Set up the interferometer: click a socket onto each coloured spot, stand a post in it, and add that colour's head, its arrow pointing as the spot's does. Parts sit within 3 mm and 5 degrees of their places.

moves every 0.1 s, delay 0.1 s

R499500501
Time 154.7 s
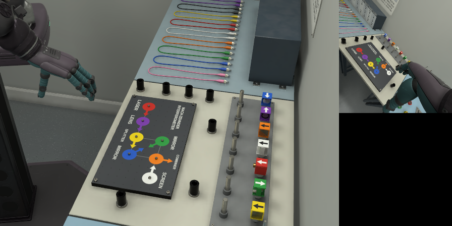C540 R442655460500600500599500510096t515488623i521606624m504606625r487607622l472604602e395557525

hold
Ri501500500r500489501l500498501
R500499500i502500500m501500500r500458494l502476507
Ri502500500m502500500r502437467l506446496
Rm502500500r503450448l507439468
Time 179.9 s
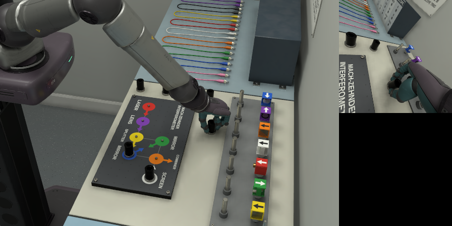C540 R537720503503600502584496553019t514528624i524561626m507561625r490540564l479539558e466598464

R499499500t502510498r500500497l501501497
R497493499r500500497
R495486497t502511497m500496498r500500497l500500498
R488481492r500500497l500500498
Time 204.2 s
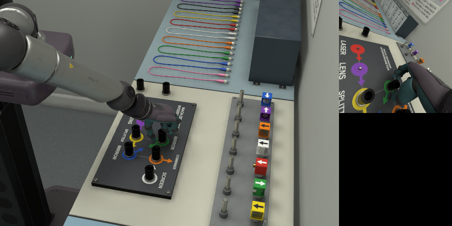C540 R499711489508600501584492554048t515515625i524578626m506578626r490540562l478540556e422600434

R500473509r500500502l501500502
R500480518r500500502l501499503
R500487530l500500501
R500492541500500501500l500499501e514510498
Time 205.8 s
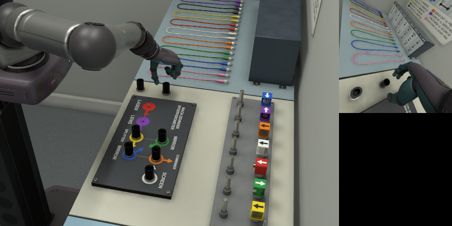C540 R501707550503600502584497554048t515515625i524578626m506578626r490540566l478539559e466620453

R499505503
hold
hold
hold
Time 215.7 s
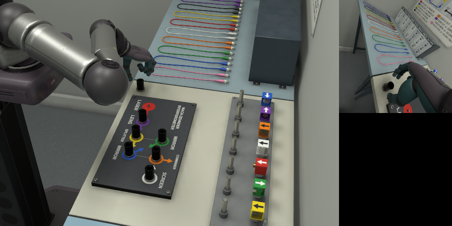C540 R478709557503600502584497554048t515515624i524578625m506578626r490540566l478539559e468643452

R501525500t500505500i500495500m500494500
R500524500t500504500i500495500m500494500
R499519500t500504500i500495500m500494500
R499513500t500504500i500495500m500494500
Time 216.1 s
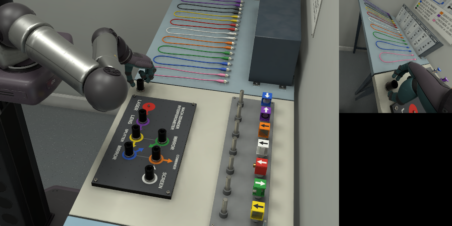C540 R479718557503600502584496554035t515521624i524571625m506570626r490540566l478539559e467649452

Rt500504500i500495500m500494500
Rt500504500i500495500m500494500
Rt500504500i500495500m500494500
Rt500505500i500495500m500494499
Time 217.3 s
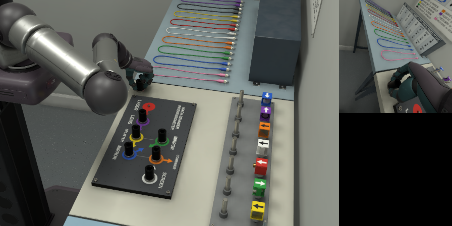C540 R479720557503600502584496554019t515527625i524561626m507561626r490540563l479539556e467650452

R500493498l500501498
R500485495t500509498r500500497l500500498
R502480488l500500498
R505480479r500501497l500501498
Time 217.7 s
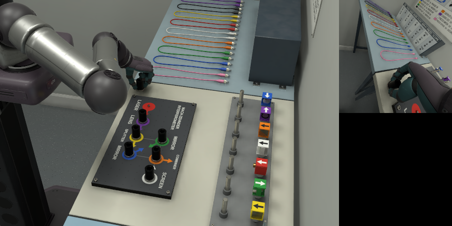C540 R479717556503600502584496554019t516527625i524561626m507561626r490540560l479540554e466646450

R509483467
R512486458t500511497i499495498m499494497l500501498
R513490452t500512497m499493497r499501498
R513495452t500513497i499495498
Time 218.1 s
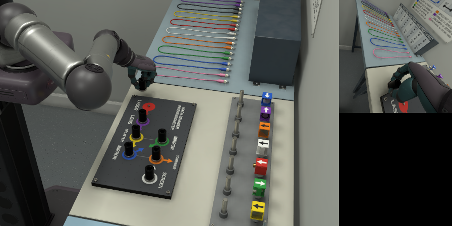C540 R483711544503600502584496554018t516527625i523560625m506561626r490541557l478541552e453634439

R511501460r500501499
R508506471r500502499
R504507484t500509498i500497499m500495498
R502506493r500501500
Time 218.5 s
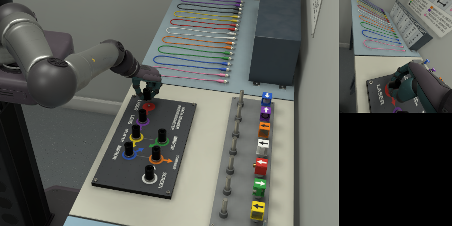C540 R487712530503600503584496554018t516527625i523560625m506560626r490543556l478541551e442628432

R500504499
hold
hold
hold
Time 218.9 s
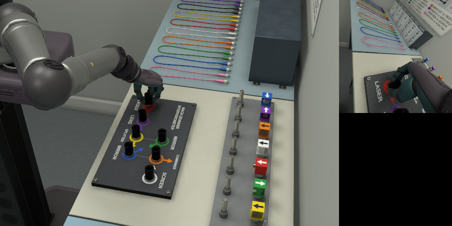C540 R487714529503600503584496554019t516527625i524560625m506561626r490543556l478541551e441629432

R499501502498500500500
R499503503496500500500
R499506503496500500500
R499508502
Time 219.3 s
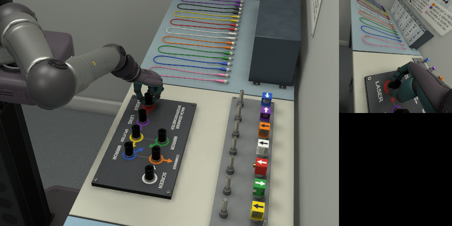C540 R487715530503600499584498554019t516527625i524560625m506561626r490543556l478541551e444630433

R499509501
R498511500
R498512500t500511497i499496499m500494498
R498514499t501512497i499495499
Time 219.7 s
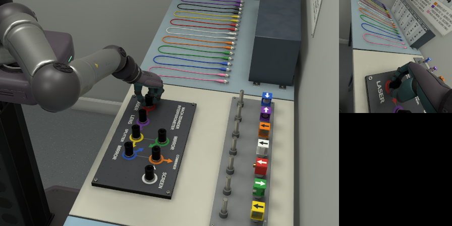C540 R488717530503600499584498554018t515528624i524560625m506561625r490543556l478541551e445633434

R499513500
R498513499i499496499m500494499
R498509499t501514497
R498504499
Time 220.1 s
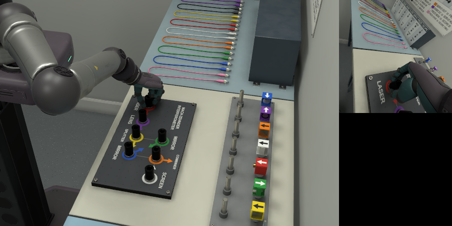C540 R488718530504600499584497554018t515526624i523558625m506560623r490543556l478541551e445634434

R498500499
R498496499
R498495500
hold
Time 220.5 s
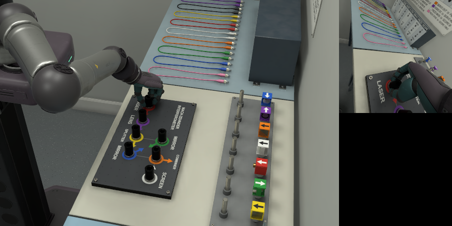C540 R487717530503600498584498554018t515528625i524560625m507561625r490543556l478541551e445632434

Rt501511497m499492497
Rt501512497i499494498
hold
R499498500t501509498i499496499m500494498
R499499500t500503499i500499499m500498499
R499500500t500499500i500501500m500501500
Rt500497500i500503500m500503500
R499498500t500495500i500505500m500505500
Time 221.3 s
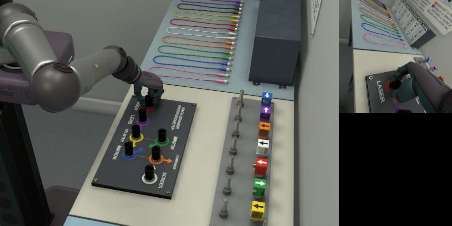C540 R487717530503600499584498554022t515526625i524561625m506563626r490543556l478541551e445632434

R499489500t500492500i500512500m500511499r500498503l500500503
R499479500t500497500i500509500m500508500r500499503l500499503
R500470500m500505500r500498507l501498506
R501467500r500500504l500499503
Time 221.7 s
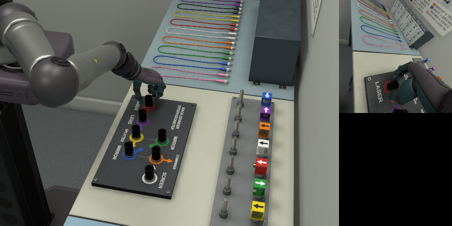C540 R487711530503600498584498554037t515521625i524572625m506572626r490542560l478540555e444626434

R508471500r500500504l500500503
R516478501t500501500r500500502l500500502
R530484501
R541488501r500500502
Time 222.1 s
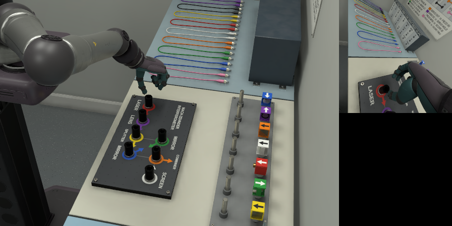C540 R493702530503600498584499554036t515522625i524572625m506572626r490541564l478540558e445615437

R551491501501500499500r500499501l500500501e517490514
R557494501r500499501e520495515
R560496501502500499500r500499501
R561496501l501499501
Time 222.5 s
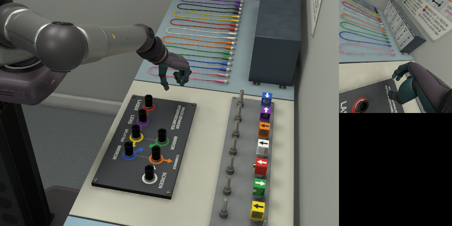C540 R513700531503600500584498554035t515522625i524572625m506572626r490540566l478540559e452612442

R560496501
R560496501501501499500e525505519
R560496501e525513517
R560496501502500499500e525519517
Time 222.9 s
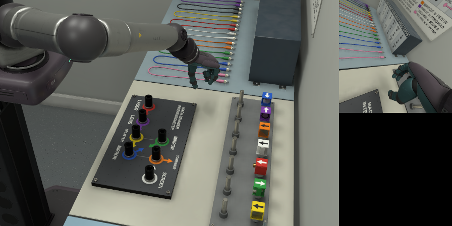C540 R535698531503600501584497554035t515522625i524572625m506572626r490540566l479539560e461613450

R559498501e525523518
R556500501e524526518
R546504500501500499500e521525517
R535507500e516521514
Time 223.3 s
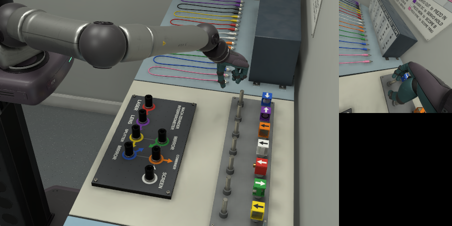C540 R556699532503600503584496554035t515522625i524572625m506572626r490540566l479539560e469621456

R521509500e511516510
R510507500e506512505
hold
hold
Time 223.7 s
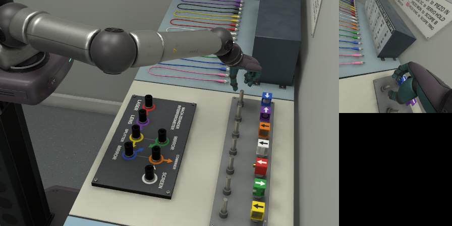C540 R561702532504600503584495554035t515522625i524572625m506572626r490540566l479539560e472626459

R499500500
hold
hold
R499509499t500506500i500495500m500494500
R499519499500501499500
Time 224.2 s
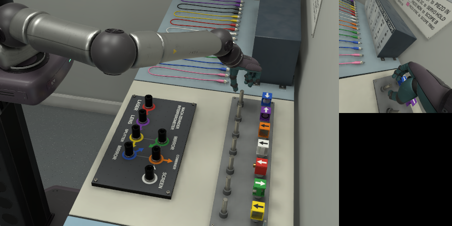C540 R561702532504600503584495554035t515522625i524572625m506572626r490540566l479539560e472626459

R499524500t500506500i500495500m500494500
R499521500t500505500i500495500m500494500
R499513500500500500500t500505500i500495500m500494500
Rt500505500i500495500m500494500
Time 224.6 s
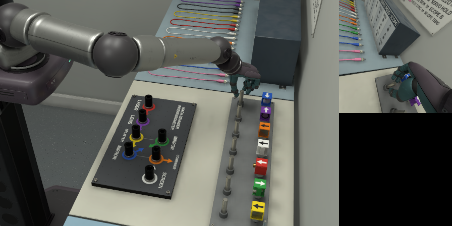C540 R562710532505600503584494553020t515530625i524565625m506564626r490540566l479539560e473629460

Rt500505500i500495500m500494500
Rt500505500i500495500m500494500
Rt500505500i500495500m500494500
Rt500506500i500494500m500494500
